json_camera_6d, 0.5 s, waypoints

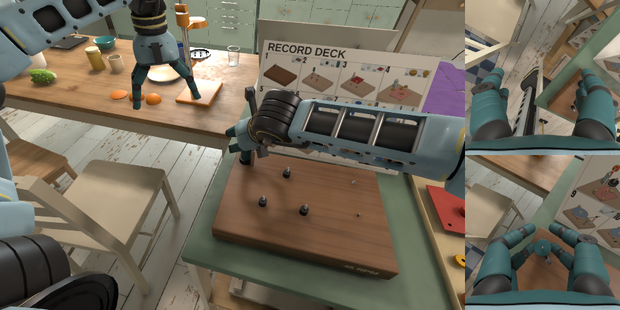R 33 -38 568, -17 8 98, 96 -20 18, 19, tips 19 -18 131, 19 17 131, -19 19 132, -19 -19 131. L -150 -137 518, -1 70 72, 95 -22 23, 112, tips 19 66 131, 19 -66 131, -19 -66 131, -19 66 131. Base. Camera 491, 0 -70 -72
{"right": {"position": [0.033, -0.038, 0.568], "rotation": [-0.216, -0.976, 0.043, 0.962, -0.205, 0.183], "gripper": 0.019, "thumb": [0.019, -0.018, 0.131], "index": [0.019, 0.017, 0.131], "middle": [-0.019, 0.019, 0.132], "ring": [-0.019, -0.019, 0.131]}, "left": {"position": [-0.150, -0.137, 0.518], "rotation": [-0.318, -0.681, 0.660, 0.948, -0.223, 0.226], "gripper": 0.112, "thumb": [0.019, 0.066, 0.131], "index": [0.019, -0.066, 0.131], "middle": [-0.019, -0.066, 0.131], "ring": [-0.019, 0.066, 0.131]}, "base": [0.000, 0.000, 0.000]}

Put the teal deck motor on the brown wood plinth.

{"right": {"position": [0.032, -0.035, 0.570], "rotation": [-0.216, -0.976, 0.043, 0.962, -0.205, 0.183], "gripper": 0.033, "thumb": [0.019, -0.026, 0.131], "index": [0.019, 0.026, 0.131], "middle": [-0.019, 0.004, 0.123], "ring": [-0.019, -0.005, 0.124]}, "left": {"position": [-0.150, -0.137, 0.518], "rotation": [-0.317, -0.681, 0.660, 0.948, -0.222, 0.227], "gripper": 0.112, "thumb": [0.019, 0.066, 0.131], "index": [0.019, -0.066, 0.131], "middle": [-0.019, -0.066, 0.131], "ring": [-0.019, 0.066, 0.131]}, "base": [0.000, 0.000, 0.000]}
